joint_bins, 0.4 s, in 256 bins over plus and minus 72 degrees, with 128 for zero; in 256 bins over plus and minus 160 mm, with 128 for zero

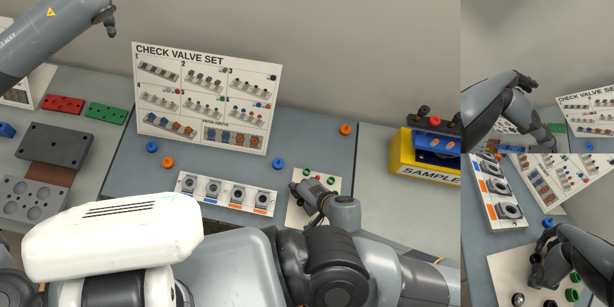R joints -44 72 -23 117 -23 -15 76, 287 -345 11, 0 0 -100, 98 22 0, 12, tips 18 26 107, 26 66 109, 6 43 75, -13 40 67. L joints 84 46 -50 101 62 -97 65, 625 47 506, 0 0 -100, -100 0 0, 96, tips 17 13 122, 29 -106 123, 6 -107 125, -18 -107 121. Torso joints 797. Camera 24 -73 1032, 41 -9 -91, -21 -98 0

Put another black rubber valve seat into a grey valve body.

128 128 128 128 128 128 128 17 128 129 128 128 124 128 128 128 128 128 128 128 128 128 128 128 128 128 128 255 128 128 128 128 128 128 128 128 128 128 128 128 128
